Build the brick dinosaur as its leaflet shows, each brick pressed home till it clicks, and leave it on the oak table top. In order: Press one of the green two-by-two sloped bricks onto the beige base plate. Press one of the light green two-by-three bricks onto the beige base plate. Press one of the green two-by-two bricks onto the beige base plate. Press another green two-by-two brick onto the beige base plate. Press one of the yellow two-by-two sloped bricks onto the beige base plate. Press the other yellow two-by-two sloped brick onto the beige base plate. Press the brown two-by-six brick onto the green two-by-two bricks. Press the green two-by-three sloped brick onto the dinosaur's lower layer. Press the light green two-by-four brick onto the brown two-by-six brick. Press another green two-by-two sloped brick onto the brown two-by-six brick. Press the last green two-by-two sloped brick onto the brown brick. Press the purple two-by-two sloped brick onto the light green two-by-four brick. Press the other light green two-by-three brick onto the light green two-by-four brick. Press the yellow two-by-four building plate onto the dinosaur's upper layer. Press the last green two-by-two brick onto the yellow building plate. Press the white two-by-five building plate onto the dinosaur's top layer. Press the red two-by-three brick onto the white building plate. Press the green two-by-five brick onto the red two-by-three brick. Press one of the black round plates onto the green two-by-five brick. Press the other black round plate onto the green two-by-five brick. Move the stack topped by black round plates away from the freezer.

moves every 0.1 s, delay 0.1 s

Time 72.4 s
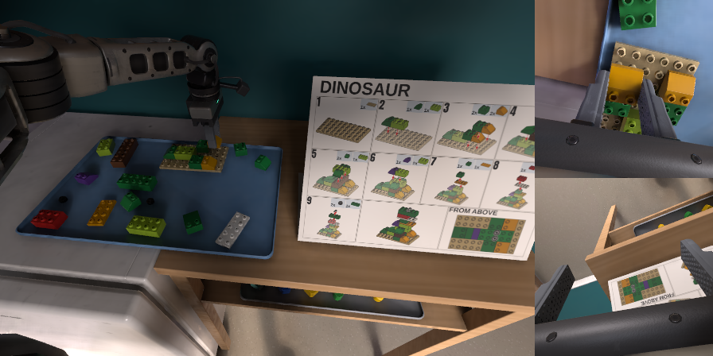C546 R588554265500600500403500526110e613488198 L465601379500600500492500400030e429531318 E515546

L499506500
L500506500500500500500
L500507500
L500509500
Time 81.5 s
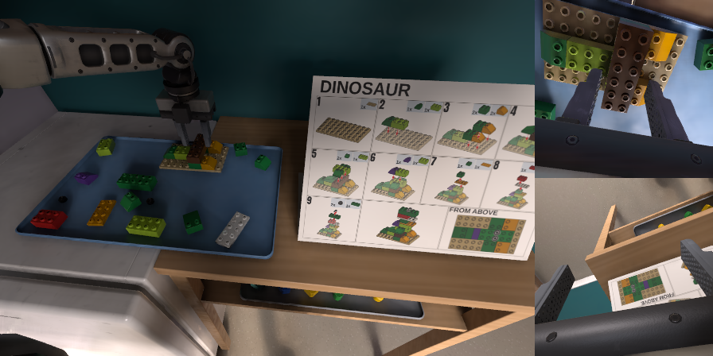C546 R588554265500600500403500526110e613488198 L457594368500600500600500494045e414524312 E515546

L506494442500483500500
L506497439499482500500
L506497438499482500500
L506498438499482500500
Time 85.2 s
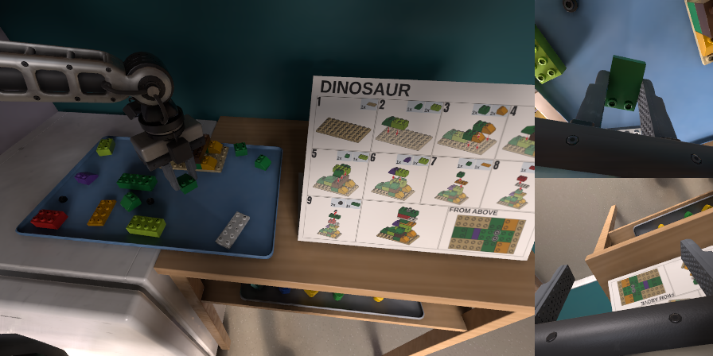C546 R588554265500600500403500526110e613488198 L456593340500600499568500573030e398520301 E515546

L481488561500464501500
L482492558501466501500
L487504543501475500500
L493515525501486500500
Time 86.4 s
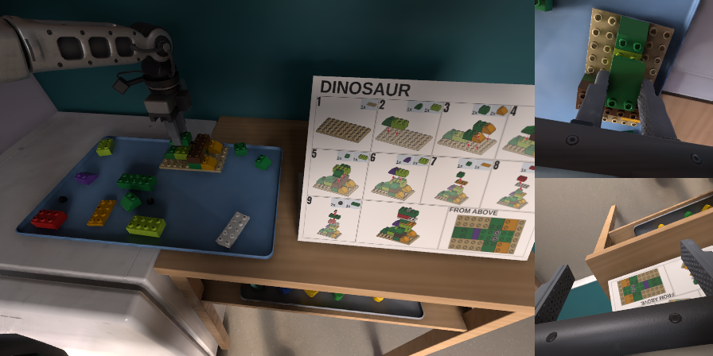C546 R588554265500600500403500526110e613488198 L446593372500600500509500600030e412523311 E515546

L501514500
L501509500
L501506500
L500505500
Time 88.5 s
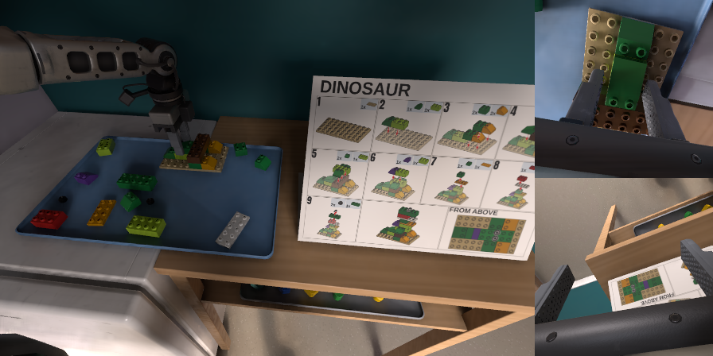C546 R588554265500600500403500526110e613488198 L447598372500600500510500599041e412525312 E515546

L494482463500501500500e469485478
L491488447
L490494439500502500500
L489497435
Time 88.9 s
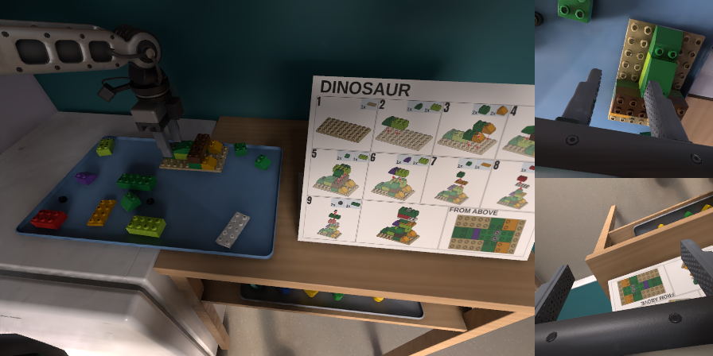C546 R588554265500600500403500526110e613488198 L444591358500600500511500599045e400520303 E515546

L489497434499502500500
L489498435
L490500439499501500500
L493509456499501500500
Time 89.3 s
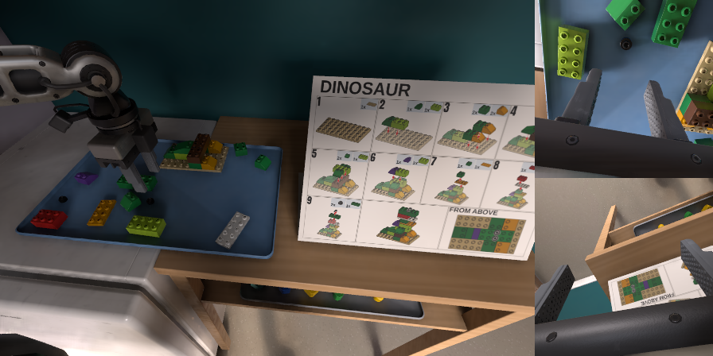C546 R588554265500600500403500526110e613488198 L440589331500600500514499599045e384524286 E515546

L496517475
L498516490
L499509497
hold
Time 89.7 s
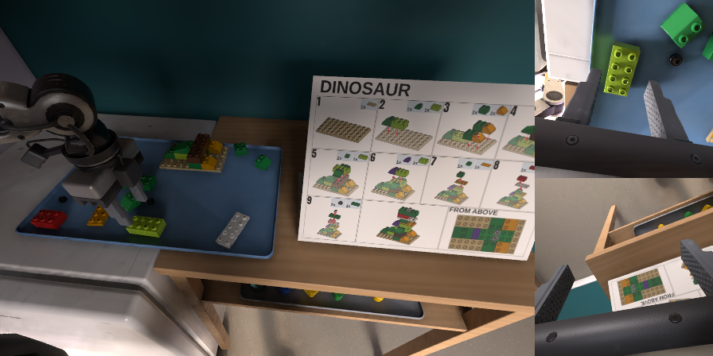C546 R588554265500600500403500526110e613488198 L438595318500600500515500599045e379529277 E515546

L500501500
hold
hold
L500510500
L499520499
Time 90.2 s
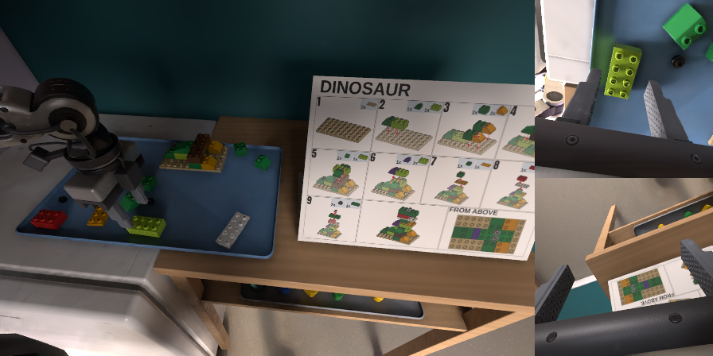C546 R588554265500600500403500526110e613488198 L438595318500600500514500599045e379529277 E515546

L499524499500501500500
L500521500
L500514500
L500508500
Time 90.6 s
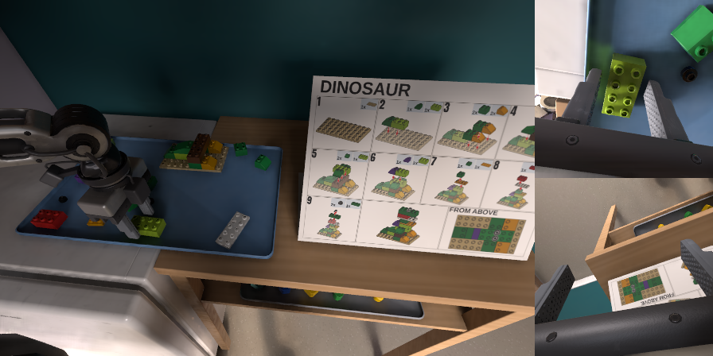C546 R588554265500600500403500526110e613488198 L438605318500600500515500599045e380530279 E515546

hold
hold
L500499500501500500460
L500500500501500500460
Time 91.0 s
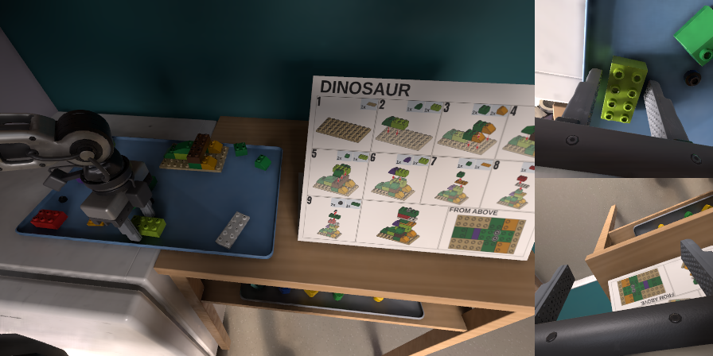C546 R588554265500600500403500526110e613488198 L438606318500600500515500599044e380530279 E515546

L500500500500500500460
L500500500499500500490
L500500500500500500490
L500500500500500500490
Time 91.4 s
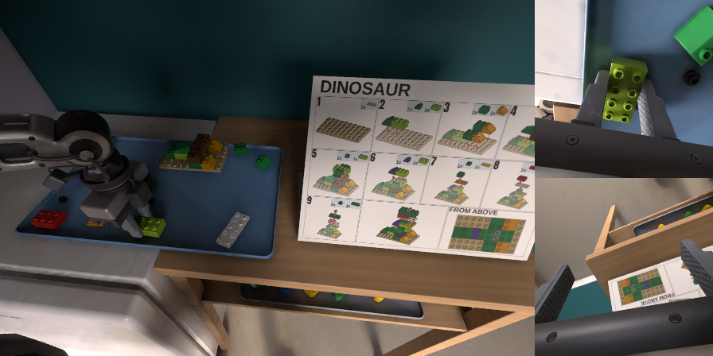C546 R588554265500600500403500526110e613488198 L438606318500600500515500599030e380530279 E515546

hold
hold
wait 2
L500493500
L501486502
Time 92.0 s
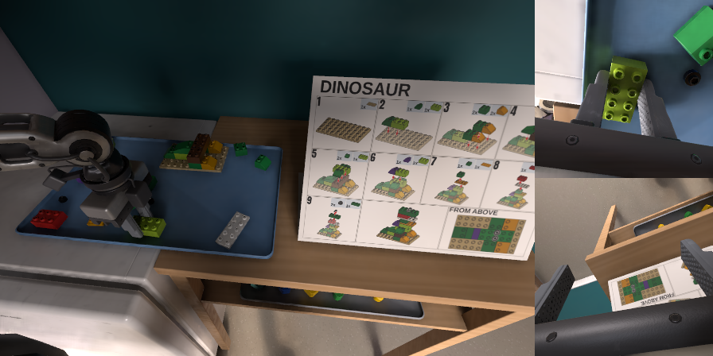C546 R588554265500600500403500526110e613488198 L438606318500600500515500599030e380530279 E515546

L504478513
L508473526500499500500
L513476540
L516482549500498500500
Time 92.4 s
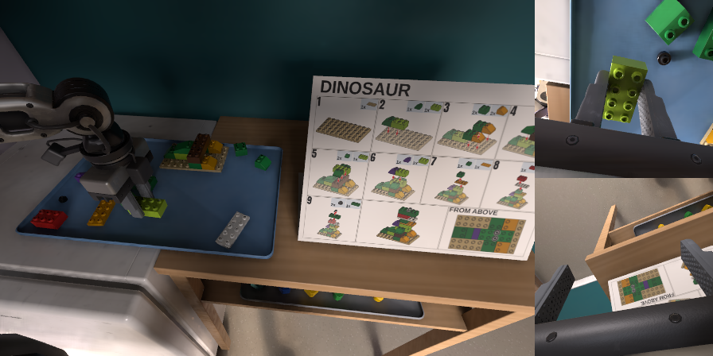C546 R588554265500600500403500526110e613488198 L440596325500600500514500599030e382528282 E515546

L517486553e530484538
L517487553501499500500e532485535
L517488554501499500500e534490533
L517490554501498500500e538492532
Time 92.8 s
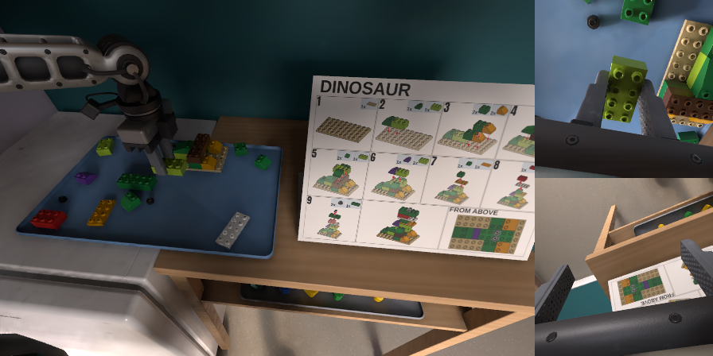C546 R588553265500600500403500526110e613488198 L447590348500600500513500599030e394521297 E515546

L516492552e539496529
L514495548501499500500
L510505534
L505515518
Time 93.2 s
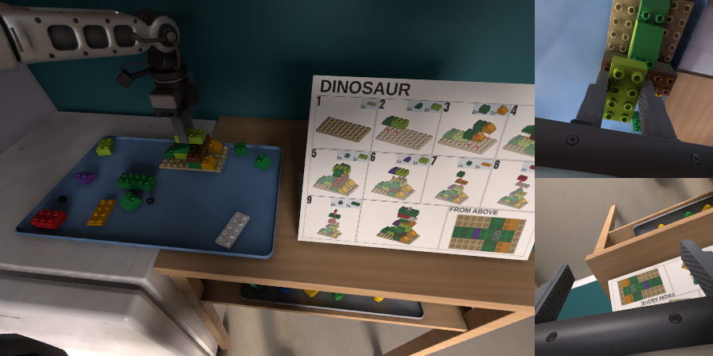C546 R588553265500600500403500526110e613488198 L454587370500600500511500599030e413520312 E515546

L501515507
L499509502500499500500
hold
hold
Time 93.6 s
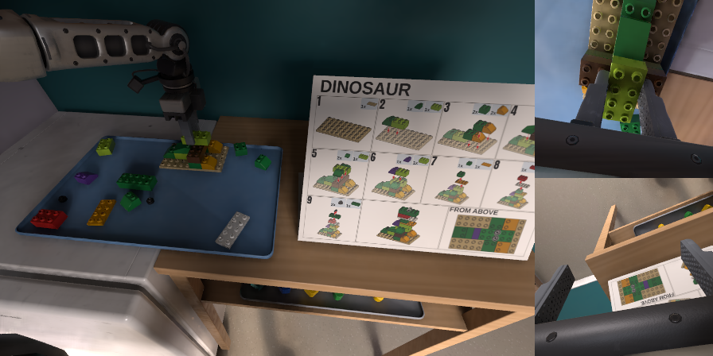C546 R588553265500600500403500526110e613488198 L454592372500600500510500599030e415523313 E515546

hold
L500502500
L500505500
L500506500
L500505500
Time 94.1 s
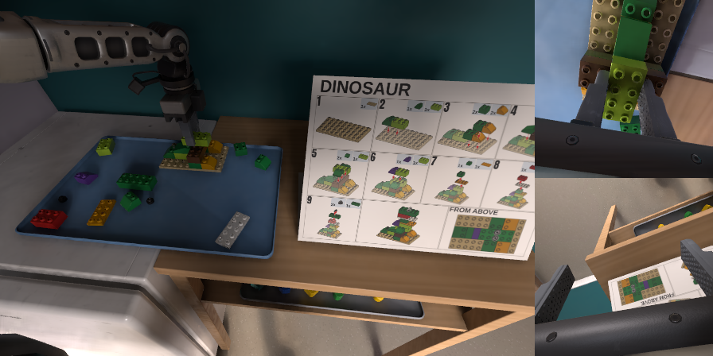C546 R588553265500600500403500526110e613488198 L454593372500600500510500600030e415523313 E515546

L500507499
L500510499
L500513499500500501500
L500516499
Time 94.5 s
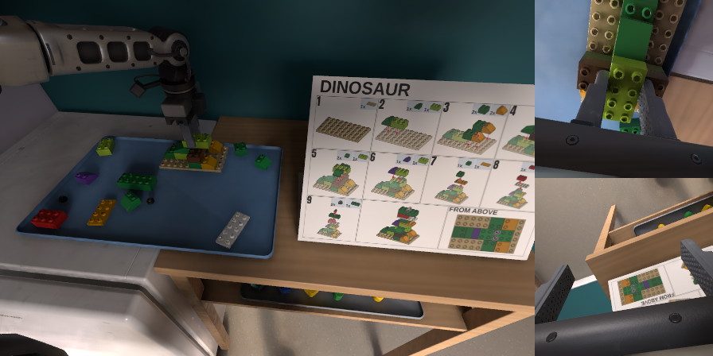C546 R588553265500600500403500526110e613488199 L454594372500600501510499600030e415524314 E515546

L500514499
L500513499
L500508499
L500502499
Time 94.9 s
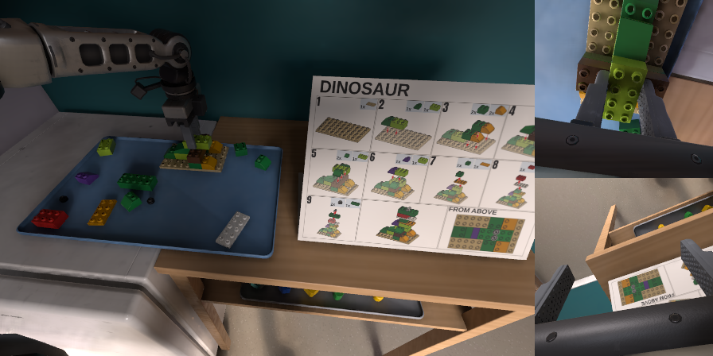C546 R588554265500600500403500526110e613488199 L454595372500600501510499600030e416524314 E515546

L500501499
hold
hold
hold
L500500500500500500511
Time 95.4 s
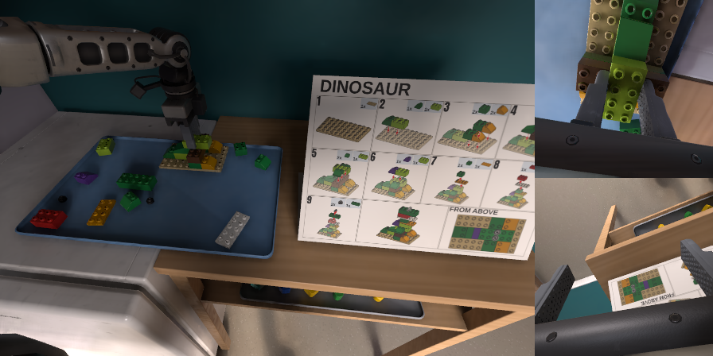C546 R588553265500600500403500526110e613488198 L455595372500600501510499600030e415524313 E515546

L500498500
L500490500
L502482500500501500504
L514481498500504500500
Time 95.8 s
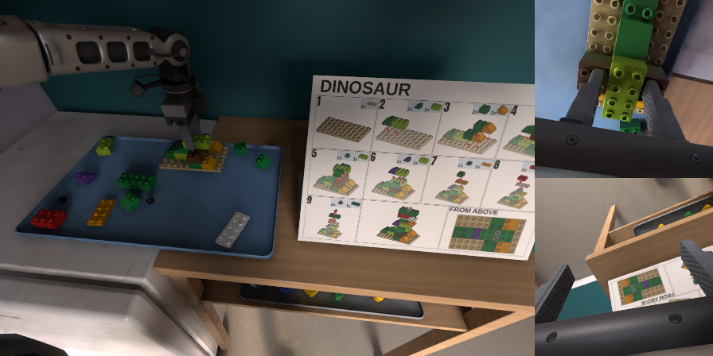C546 R588553265500600500403500526110e613488198 L455593372500600501510499600041e415523313 E515546

L530484495500508500500
L544491493499511500500
L551498492499513500500
L554502491500514500500
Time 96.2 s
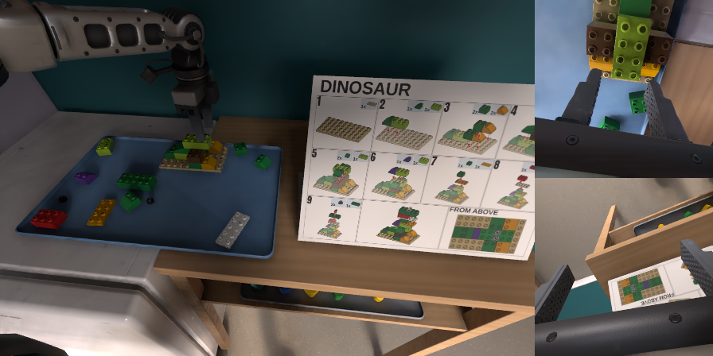C546 R588553265500600500403500526110e613488198 L468586370500600500522500597045e424521316 E515546

L554504491500514500500e537499510
L552506492500513500500
L547509493500512500500
L531515495500508500500
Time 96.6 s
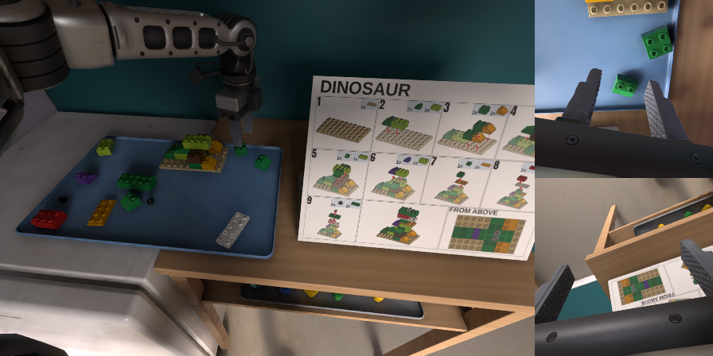C546 R588554265500600500403500526110e613488198 L491589366500600500541500591045e439522320 E515546

L515519498500504500500
L504515500
L501508500
hold
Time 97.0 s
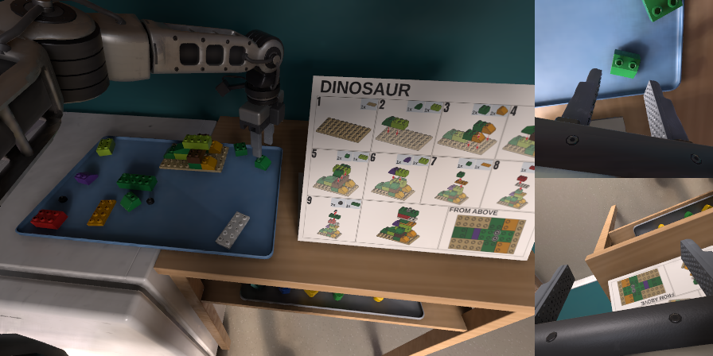C546 R588554265500600500403500526110e613488198 L497595365499600500547501588045e443525320 E515546

hold
hold
L500510500
L500520500501500499500
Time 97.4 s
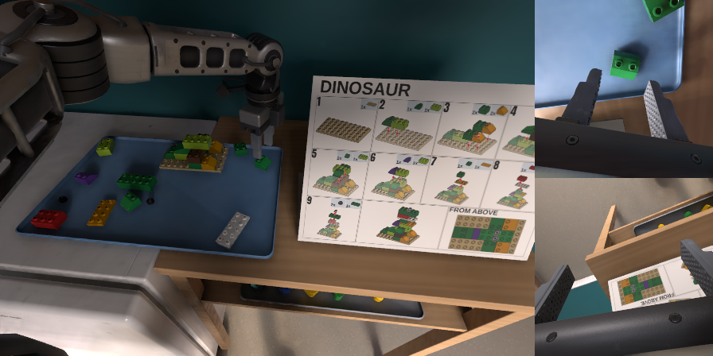C546 R588554265500600500403500526110e613488198 L497597365500600500547500589045e443526321 E515546

L500524500
L500521500
L500515500
L500507500
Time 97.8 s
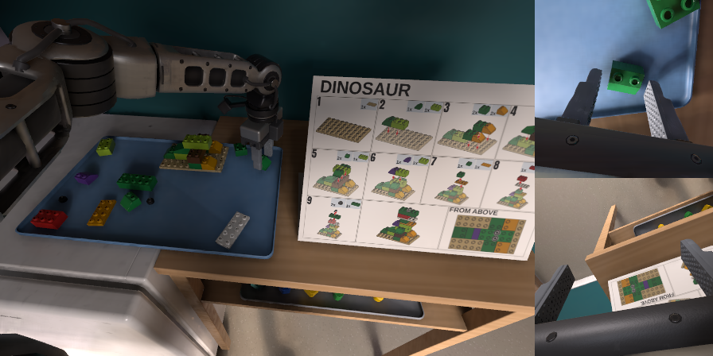C546 R588554265500600500403500526110e613488198 L497605365500600501547499588045e444530321 E515546

L500502500
hold
L500500500500500500460
L500500500500500500460
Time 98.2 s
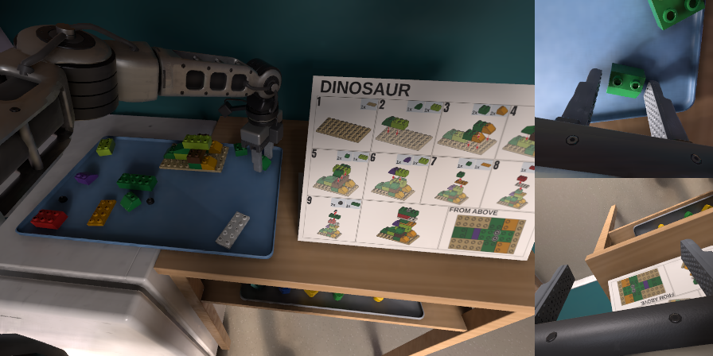C546 R588554265500600500403500526110e613488198 L497606365500600501547499588040e444530321 E515546

L500500500500500500469
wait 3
L500493500
L498485500500502500500
L486475500500511500500
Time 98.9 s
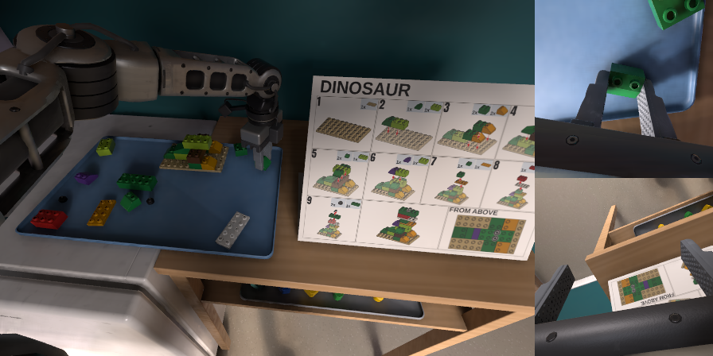C546 R588554265500600500403500526110e613488198 L497604365500600501547499588030e443529321 E515546

L472469499499522500500
L460467498499531500500
L453470497500537501500
L451474498500540501500
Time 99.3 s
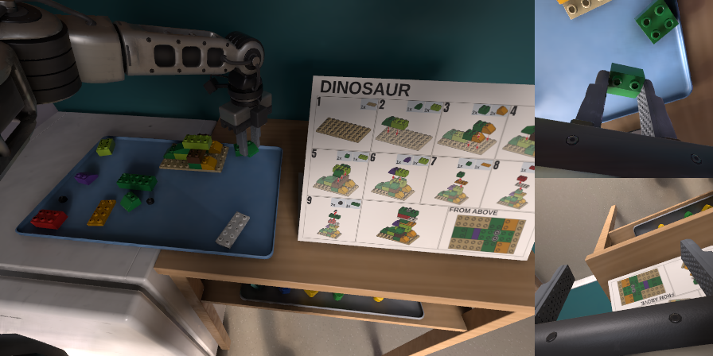C546 R588554265500600500403500526110e613488198 L487593364501600500570499572030e433524319 E515546

L451479498500541500500
L451485498500541500500
L453491498500538501500
L466503499500528501500e479501489
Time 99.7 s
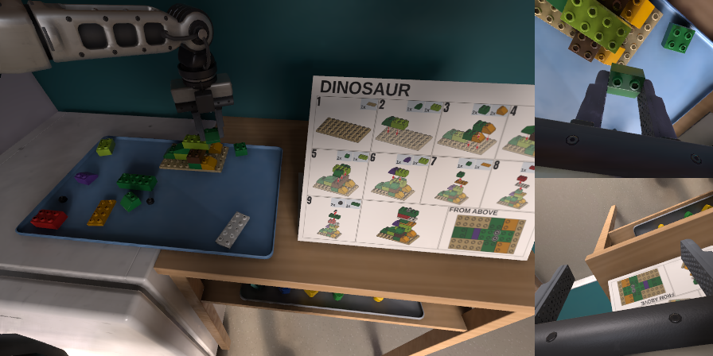C546 R588554265500600500403500526110e613488198 L466584363501600501598499520030e415521312 E515546

L480514499500517500500e488504494
L492515500499508500500
L497509500
L500503500
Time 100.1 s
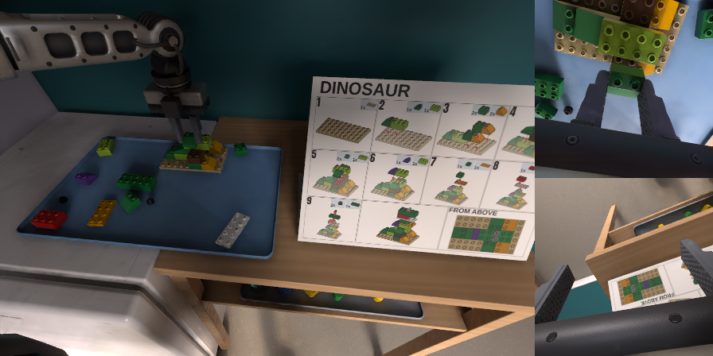C546 R588554265500600500403500526110e613488198 L456588363500600500600499491030e409522309 E515546

L500501500
hold
hold
L501507500
L501514500
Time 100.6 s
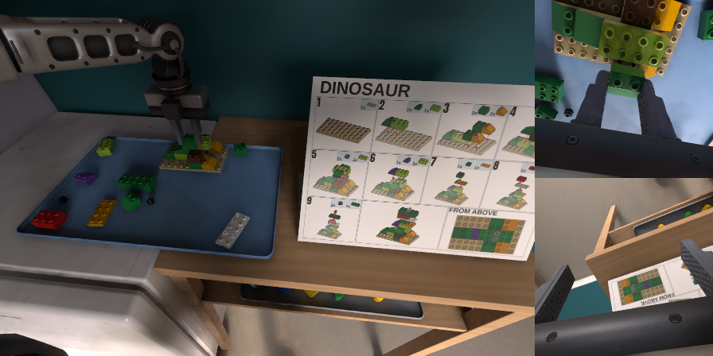C546 R588554265500600500403500526110e613488198 L456588363500600500600500491030e409523309 E515546

L500515501
L500510501
L500506500
L500504500
